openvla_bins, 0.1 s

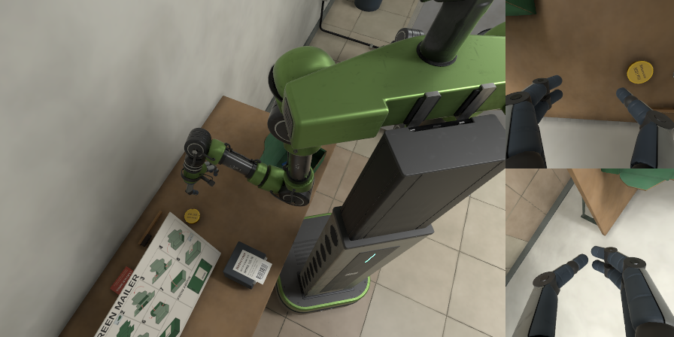R 419 -397 1370, -79 28 55, -56 5 -83, 4, tips 0 -11 145, 12 11 147, -12 10 146. L -177 49 1226, 16 32 93, -63 76 -16, 79, tips 0 49 145, 12 -48 146, -12 -48 146. Base. Camera 2043, -1 -48 -88

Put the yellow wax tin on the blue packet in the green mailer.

128 128 128 128 128 128 8 128 128 128 128 128 128 128 128 128 120 143 130 120 116 111 161 128 128 128 128 128 128 128 128 128 128 128 128
